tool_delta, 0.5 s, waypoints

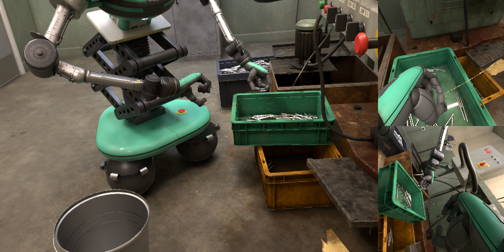R 19 484 1147, 72 69 3, 43 -48 76, 13, tips 17 28 107, 17 67 108, 6 43 74, -10 40 66, -21 39 60. L 235 582 1372, -10 85 -52, -99 -6 9, 0, tips 18 -40 106, 19 -52 107, 7 -45 65, -10 -42 58, -22 -41 52. Camera 952, -5 46 89, 99 10 0

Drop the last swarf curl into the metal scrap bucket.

R511599557488510500501t500500500i500500500m500500500r500501499l500500500 L498515494509512464500t500498499i501504497m500500500r500500500l501501501
